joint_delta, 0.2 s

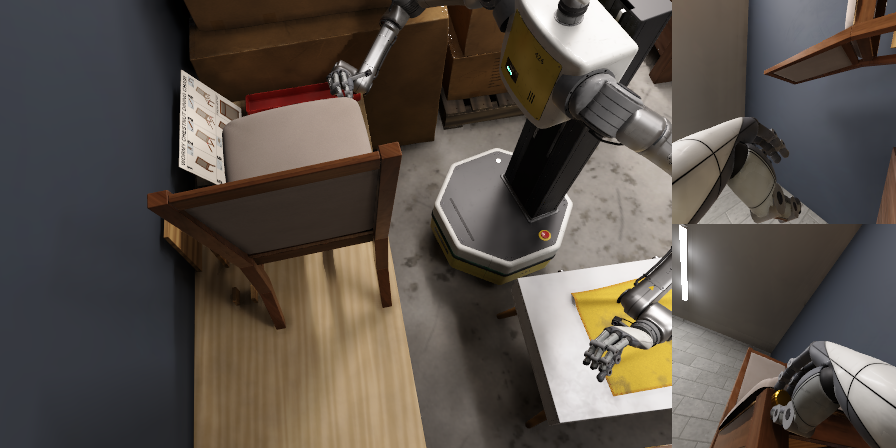R joints 22 56 -51 95 28 62 53, 564 -208 398, 17 99 0, 28 -5 96, 18, tips 16 32 134, 25 65 135, 5 67 135, -11 47 60. L joints -49 47 22 103 41 45 -19, 309 729 368, 87 48 -13, -37 43 -82, 57, tips 13 -14 134, 25 -87 135, 6 -88 135, -11 -89 131. Torso joints 683. Base. Camera 825 748 1598, -6 -44 -90, -93 34 -10

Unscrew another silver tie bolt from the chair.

R564450498353362682376485t504536484i497484493m500483492r500500500 L500500500500500500500499t500500500i500500500m500500500r500500500 B500500500
